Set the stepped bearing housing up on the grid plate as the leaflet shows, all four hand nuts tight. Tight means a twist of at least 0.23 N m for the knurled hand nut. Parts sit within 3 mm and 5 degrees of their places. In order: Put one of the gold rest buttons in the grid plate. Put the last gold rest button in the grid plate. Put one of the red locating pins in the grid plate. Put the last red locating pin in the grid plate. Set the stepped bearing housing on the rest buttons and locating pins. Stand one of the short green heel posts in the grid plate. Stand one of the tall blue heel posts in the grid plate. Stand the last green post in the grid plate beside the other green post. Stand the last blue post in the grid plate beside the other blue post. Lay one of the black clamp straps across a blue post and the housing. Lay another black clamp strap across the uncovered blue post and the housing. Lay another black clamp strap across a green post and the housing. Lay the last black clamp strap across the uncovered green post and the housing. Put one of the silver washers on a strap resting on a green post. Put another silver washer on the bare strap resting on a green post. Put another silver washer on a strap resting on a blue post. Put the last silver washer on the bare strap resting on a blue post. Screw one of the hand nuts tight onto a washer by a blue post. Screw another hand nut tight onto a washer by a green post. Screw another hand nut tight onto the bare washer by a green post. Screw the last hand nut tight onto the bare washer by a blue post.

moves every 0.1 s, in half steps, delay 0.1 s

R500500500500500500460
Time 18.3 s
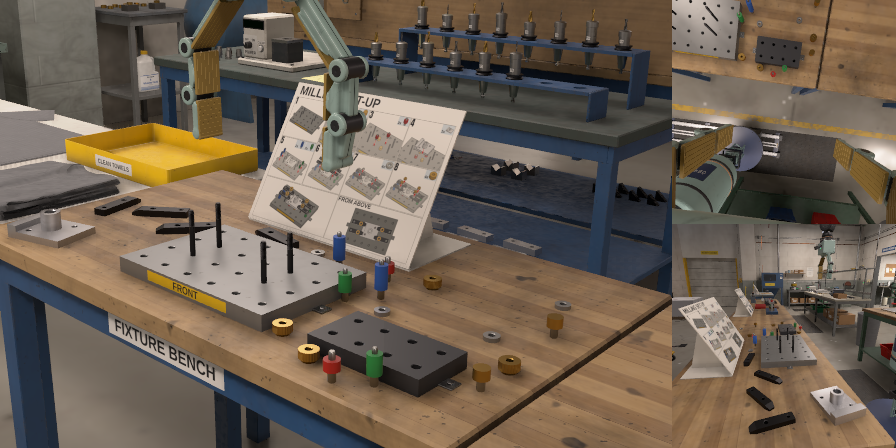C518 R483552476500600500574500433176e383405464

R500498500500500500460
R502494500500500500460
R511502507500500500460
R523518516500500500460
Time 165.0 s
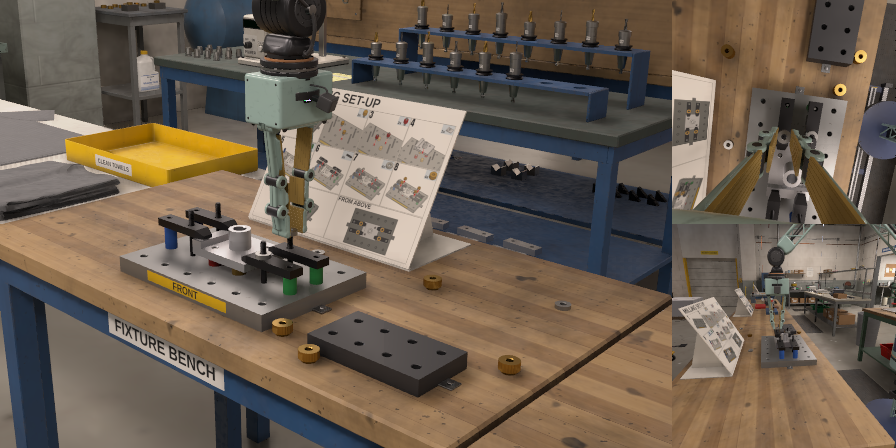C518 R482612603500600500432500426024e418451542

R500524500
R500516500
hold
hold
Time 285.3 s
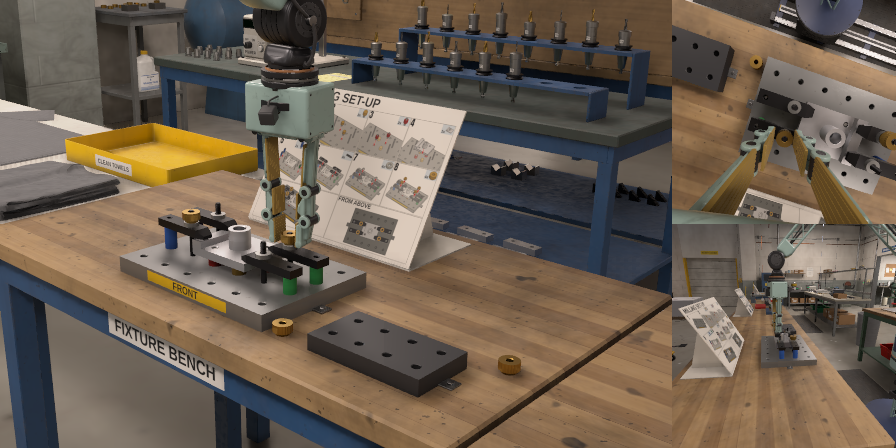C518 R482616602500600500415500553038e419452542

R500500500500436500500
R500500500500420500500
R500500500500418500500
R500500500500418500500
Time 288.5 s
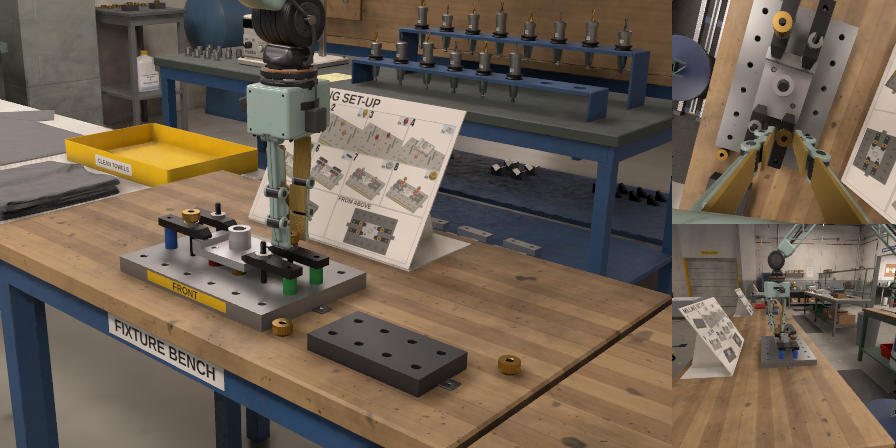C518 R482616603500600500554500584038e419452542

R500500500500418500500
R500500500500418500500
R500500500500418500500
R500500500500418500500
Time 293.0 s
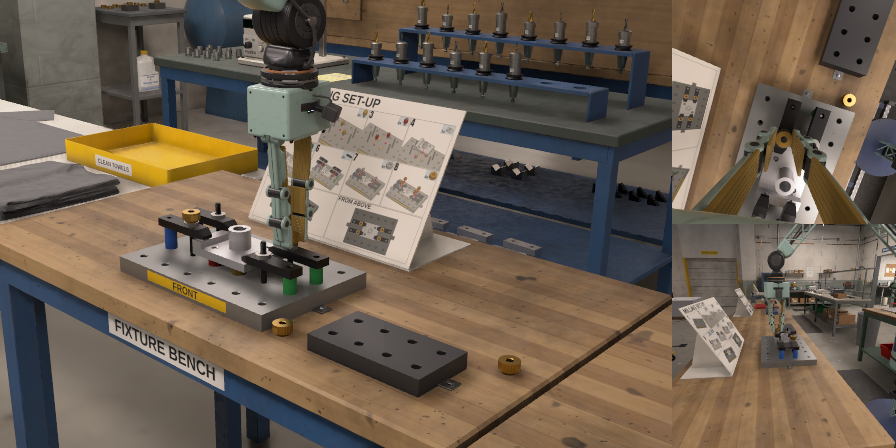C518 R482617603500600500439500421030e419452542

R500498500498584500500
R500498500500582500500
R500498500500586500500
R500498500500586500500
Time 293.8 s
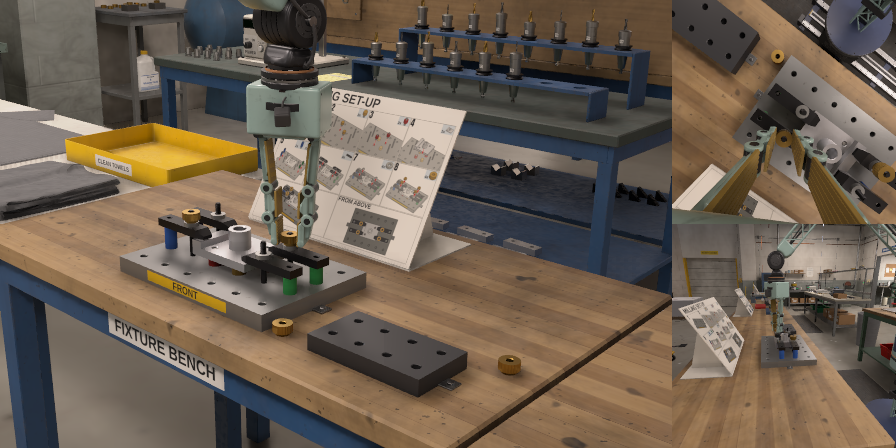C518 R482617603499600500405500530030e419453543

hold
hold
R502498500500522498500
R502498500500540498500
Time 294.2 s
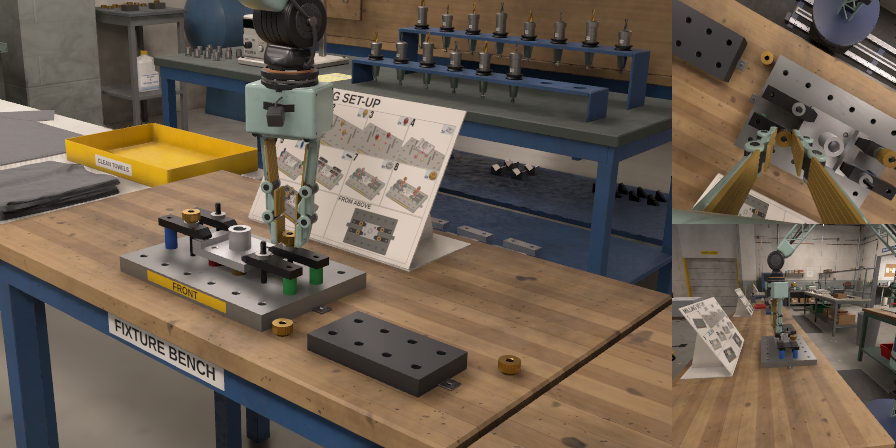C518 R482617603499600500407500538029e419453543

R500498500500532500500
hold
hold
R500498498500502500510
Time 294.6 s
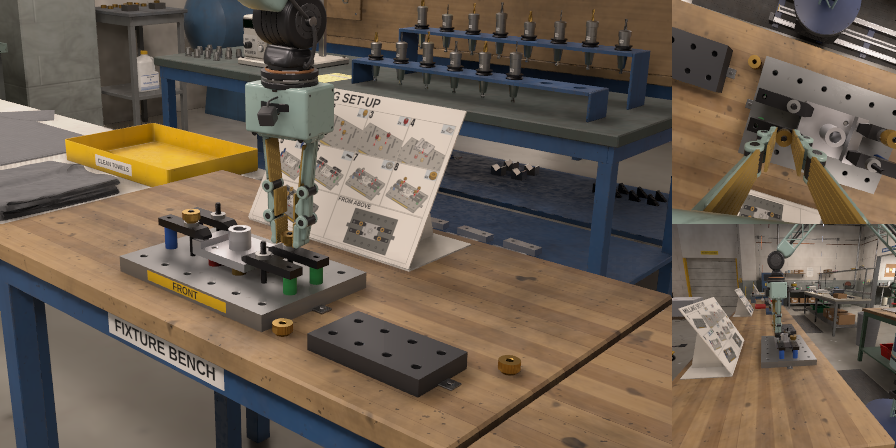C518 R482617603500600500416500554029e419453543

R500498498500502500509
hold
hold
R500500500500496500500
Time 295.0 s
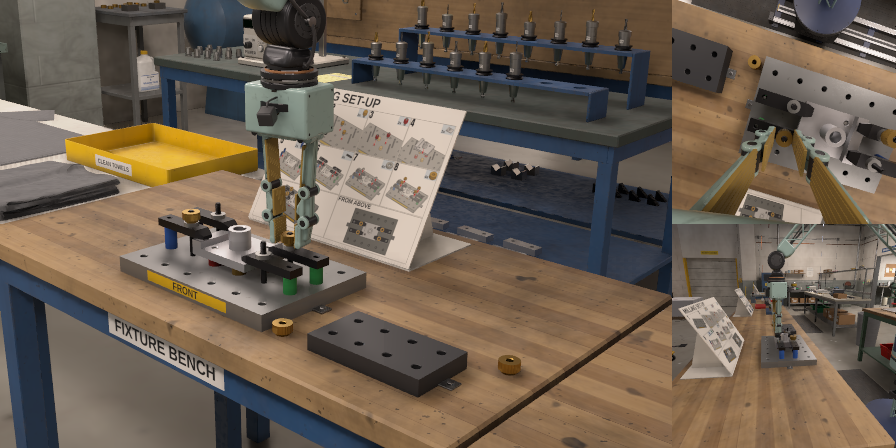C518 R482616603500600500416500554039e419452542

R500500500500468500500
R500500500500436500500
R500500500500422500500
R500500500500418500500
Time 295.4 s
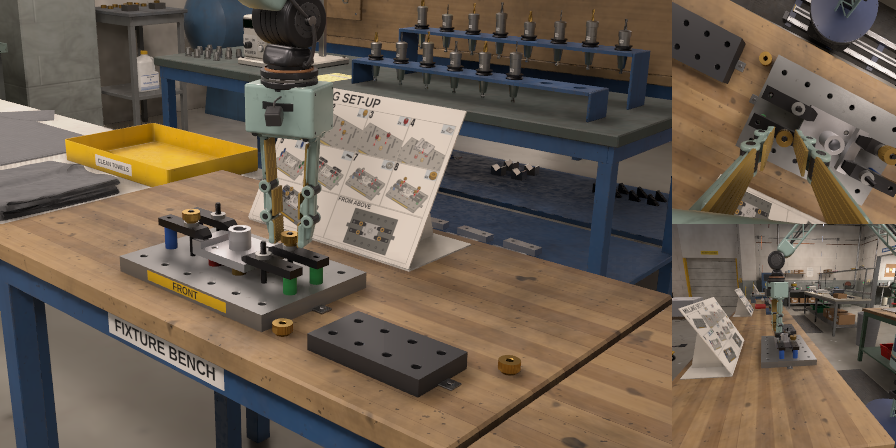C518 R482616602500600500406500533038e419452542

R500500500500418500500
R500500500500420500500
R500500502500428500500
R500500500500456500500
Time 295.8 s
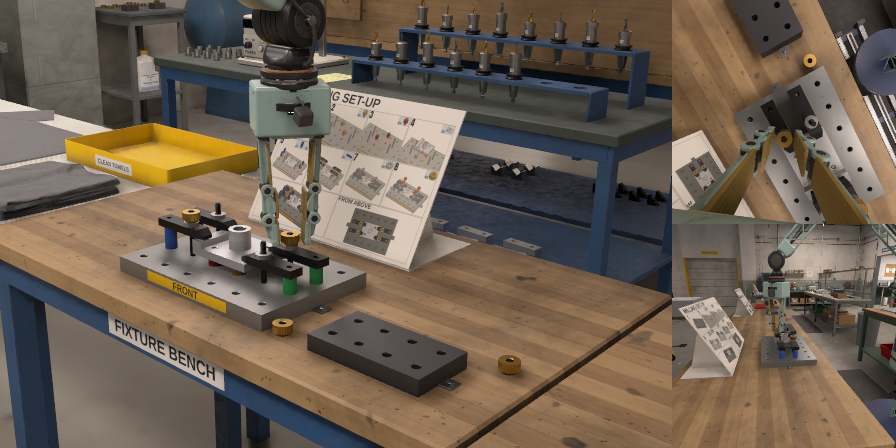C518 R482616603500600500404500473038e419452542

R500500500
hold
R500500500500502500462
hold
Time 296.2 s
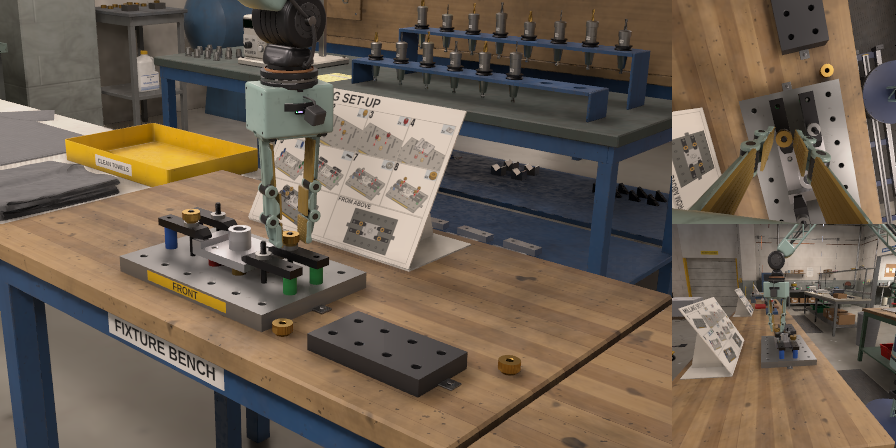C518 R482616603500600500411500455039e419452542

hold
hold
R500500500500504500500
R500500500500524500500
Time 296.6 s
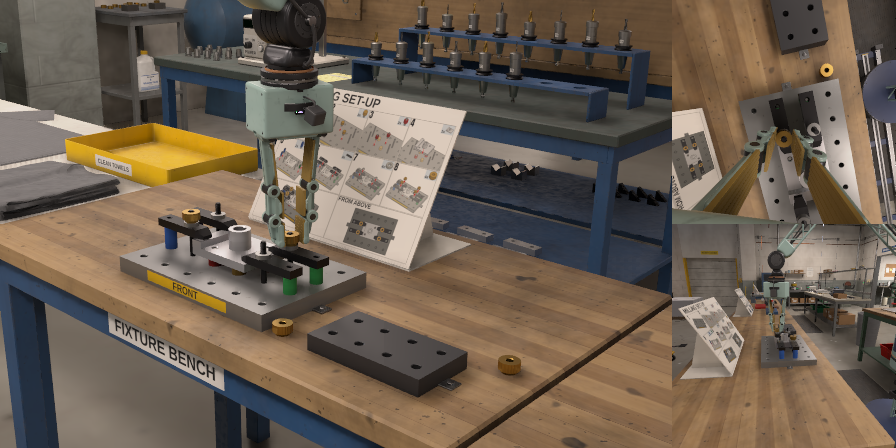C518 R482616603500600500411500455030e419452542

R500500500500538500500
R500500500500530500500
hold
hold
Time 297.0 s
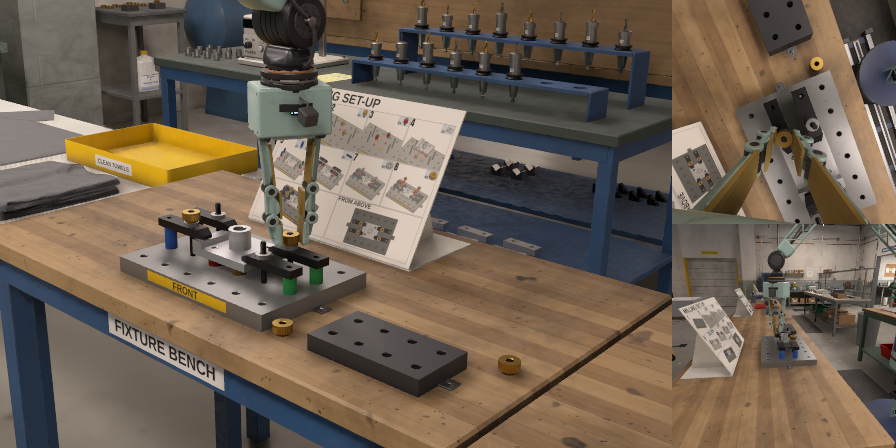C518 R482617603500600500405500470030e419452543

R500498500500502500510
R500498500500502500508
hold
hold
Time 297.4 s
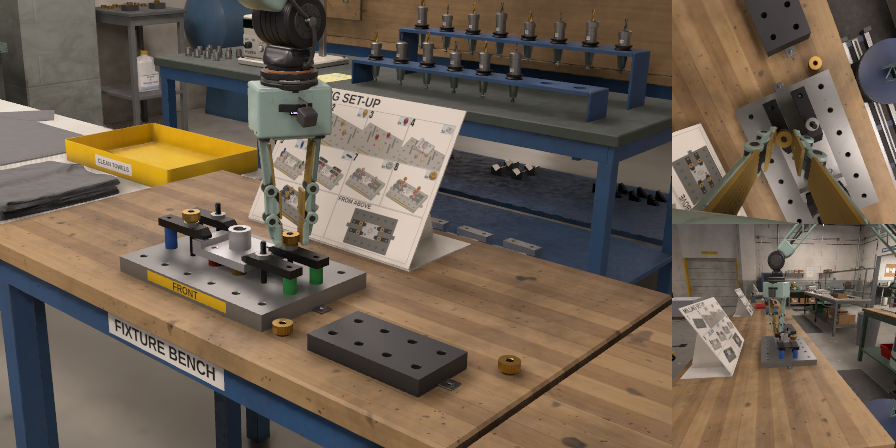C518 R482617603500600500404500472035e419452543

hold
hold
R500488500
R502476499500498500510
R513462487500492500500
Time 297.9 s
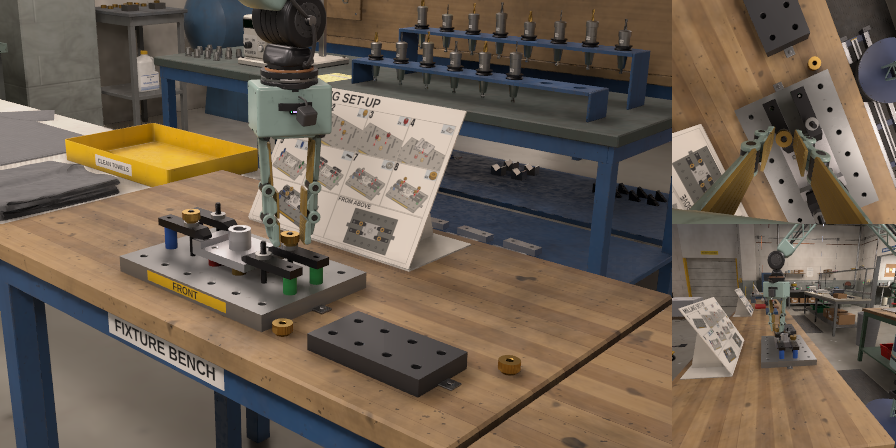C518 R482616603500600500404500473038e419452542

R529460474500482500500
R545472459500474500500
R555488451500468502500
R557500448500464502500
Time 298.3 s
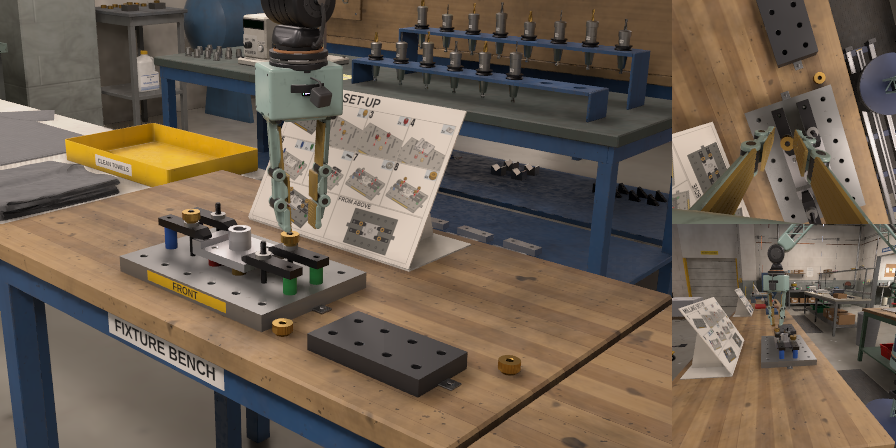C518 R487608598501600500408501462039e419448537

R557500448500464500500
R558500446499464498500
R558502446499464498500
R558502446498464500500
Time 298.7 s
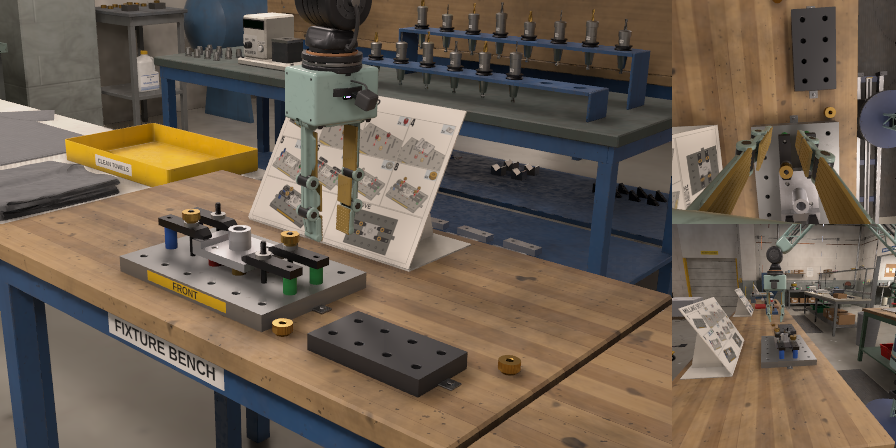C518 R498608588499600501419500441048e426450530

R560500446498464500500
R559500448499464498500
R557500448500464498500
R557498448500464498500
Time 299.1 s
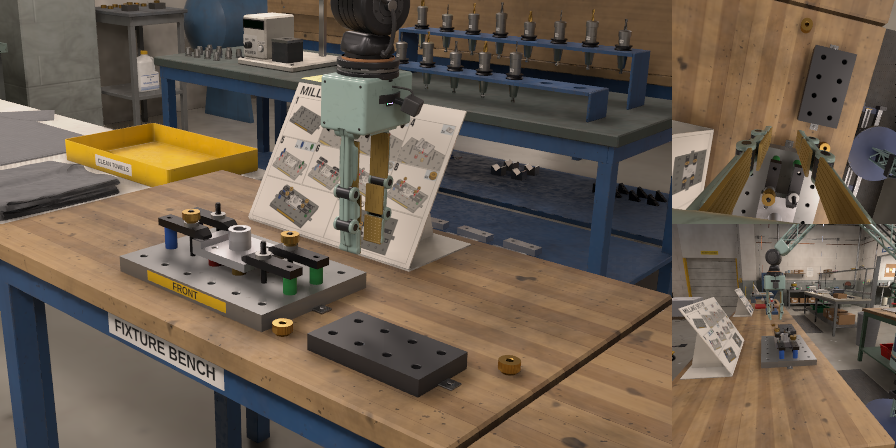C518 R512608575499600500441500419048e434452524

R558500446499466498500
R558502446499466498500
R558502446499464498500
R560504446499464498500
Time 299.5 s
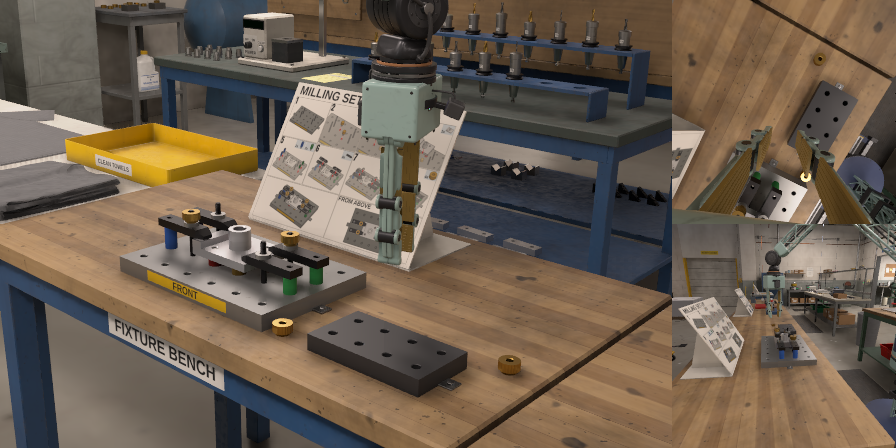C518 R524608563499600500465500406048e440455517

R557504448500464498500
R559508448500464498500
R558510446499464498500
R557510448499466498500
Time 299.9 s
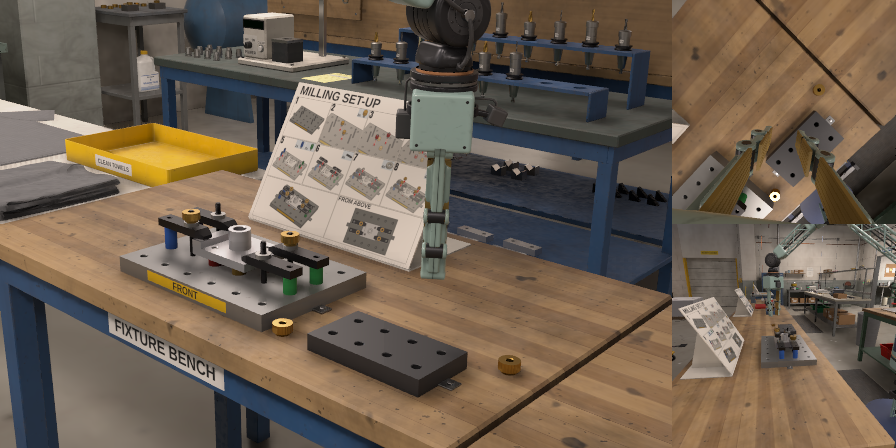C518 R537609552499600501492501400048e448460511

R558514446499466498500
R560520446500464498500
R557526448500464498500
R555538449499468498500
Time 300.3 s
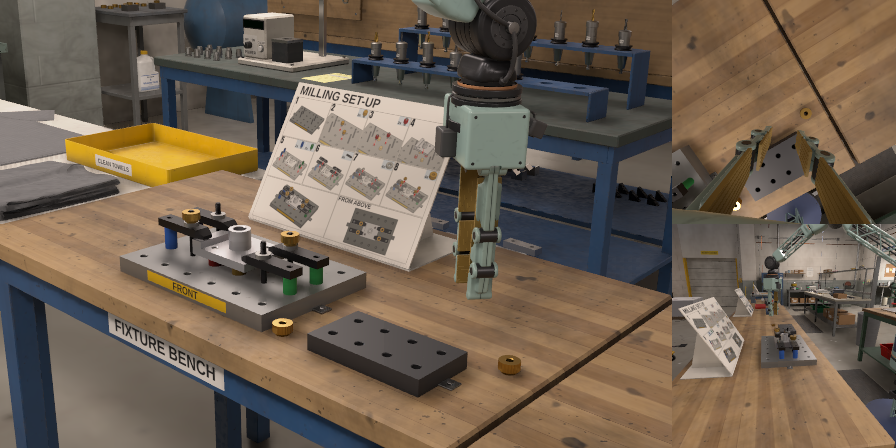C518 R549612540499600500519501402048e455467504

R549546456499472496500
R534554469499480498500
R518550484499488496500
R507540496
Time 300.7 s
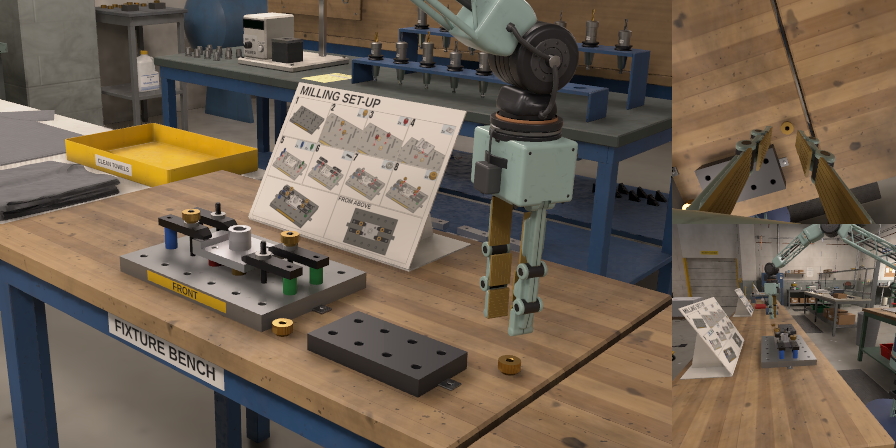C518 R559620531499600500538501407048e464477500

R500524498
R500510500500500498500
hold
hold
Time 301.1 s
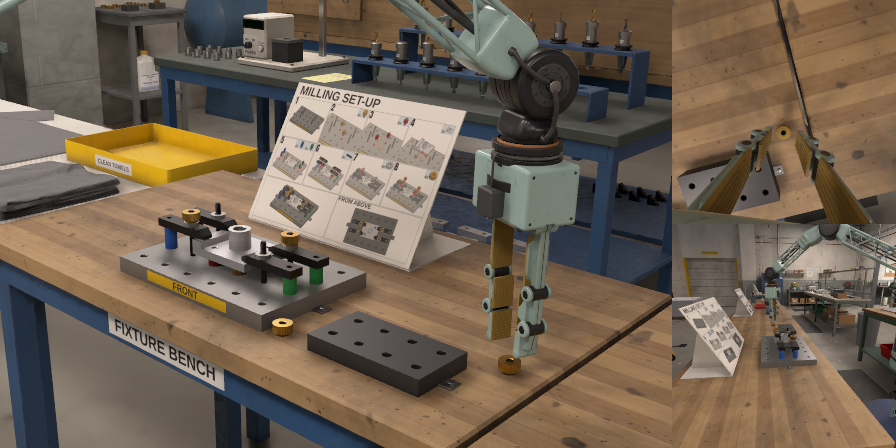C518 R560627530500600500541500409048e465480500

hold
hold
hold
hold
R498510500
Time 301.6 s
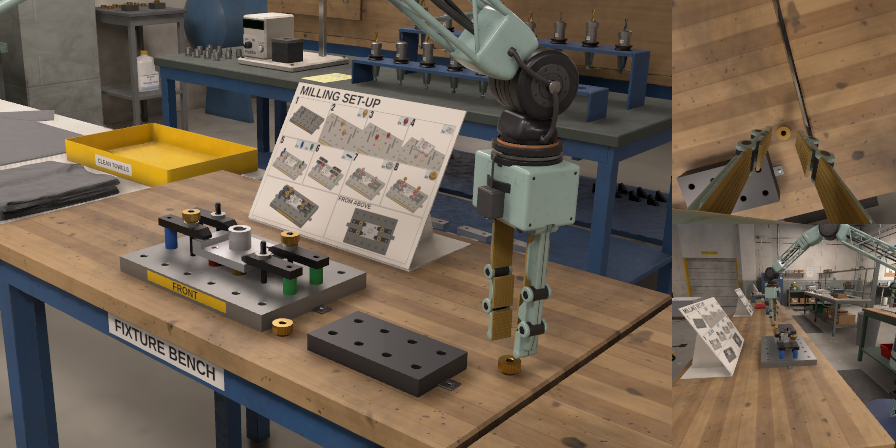C518 R560627530500600500541500409048e465479500

R498522501
R500534502
R500536500
R500528500
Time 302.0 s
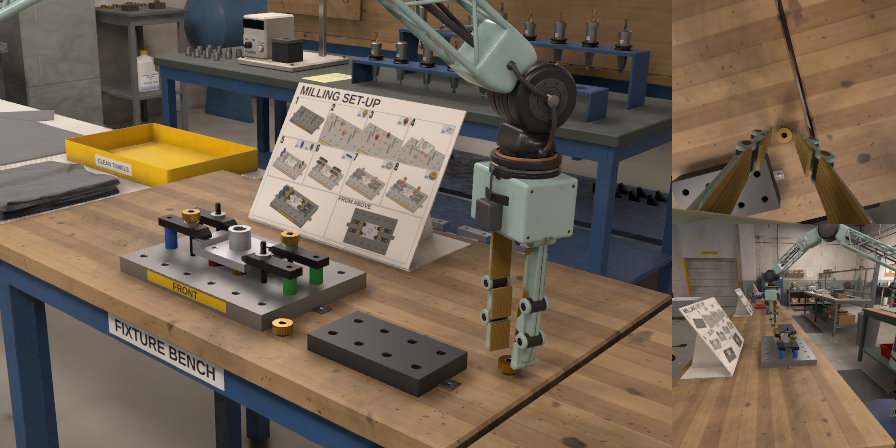C518 R560631530500600500541500409048e466482501

R500520500
hold
hold
hold
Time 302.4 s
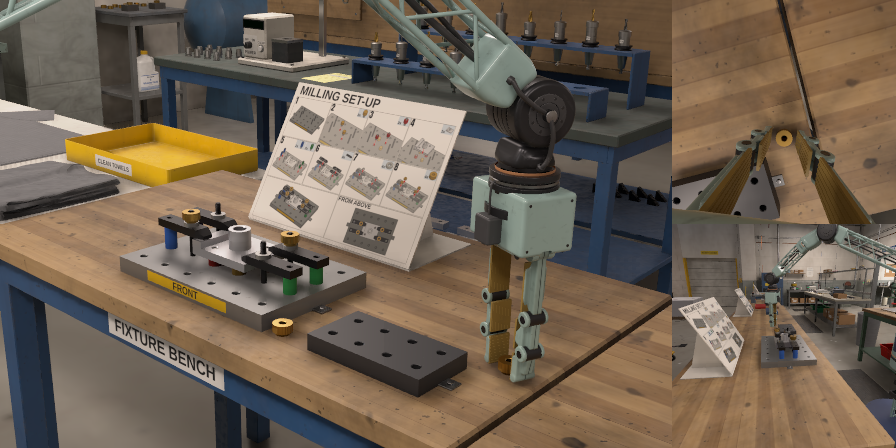C518 R560636530500600500541500409048e468484501

R500500500500500500460
R500502500500500500460
R500500500500500500460
hold
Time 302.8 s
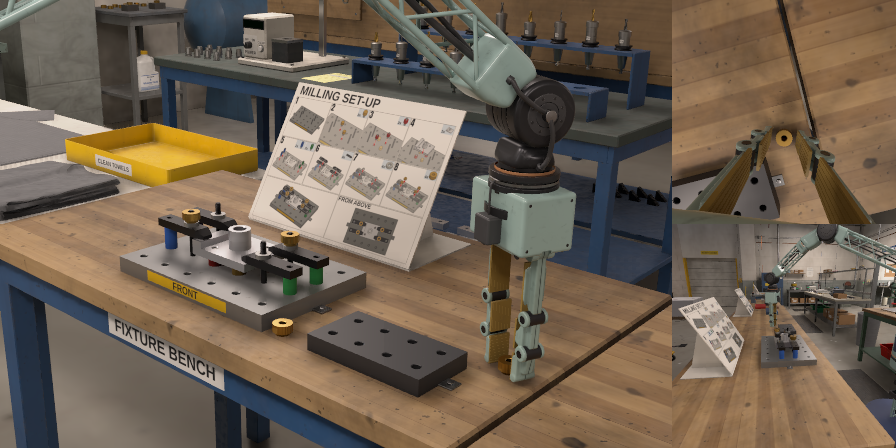C518 R560636530500600500541500409044e468484501

R500500500500500500462
hold
hold
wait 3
R500488500
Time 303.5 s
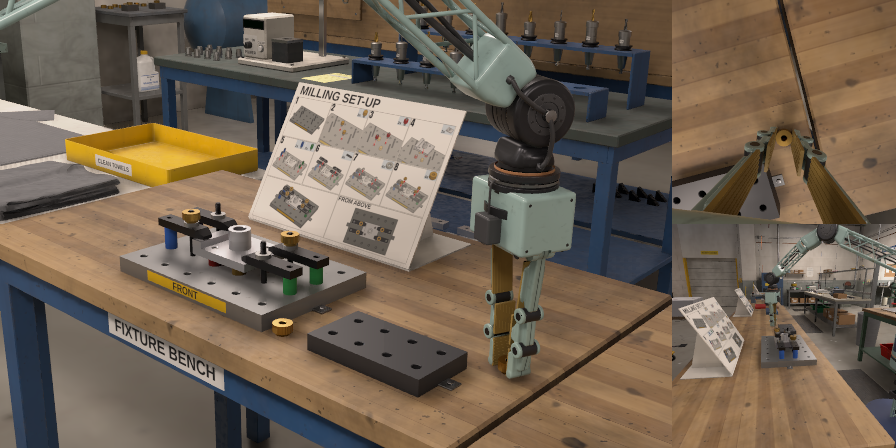C518 R560636530500600500541500409029e468484501

R498472501500498500500
R485446511500492500500
R471432520500482500500
R454430530498472501500
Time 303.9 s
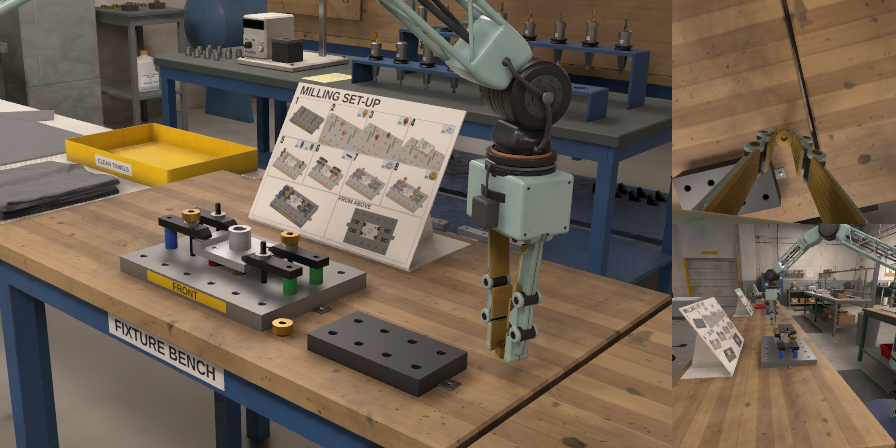C518 R558628532501600501545500411029e465480501

R444444538498466501500
R439460543499464504500
R439468543499464504500
R440476544499462504500
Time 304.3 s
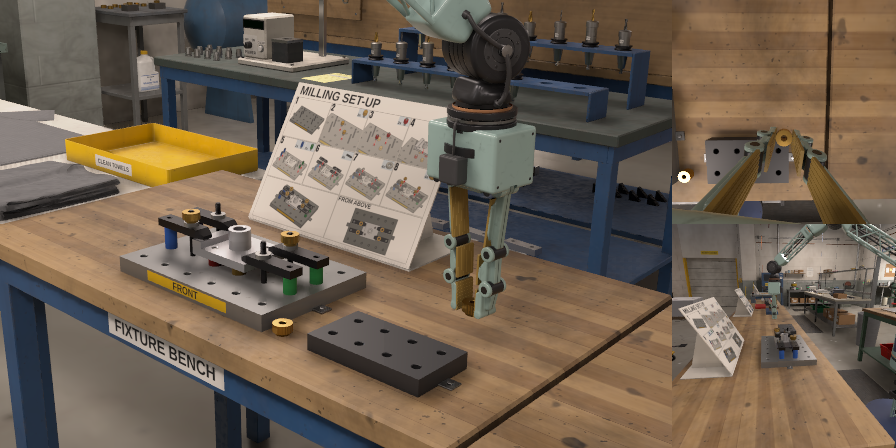C518 R546617540502600500566499425029e455467504

R439480543499462504500
R439482541501462502500
R439486541501464502500
R439488541500464502500
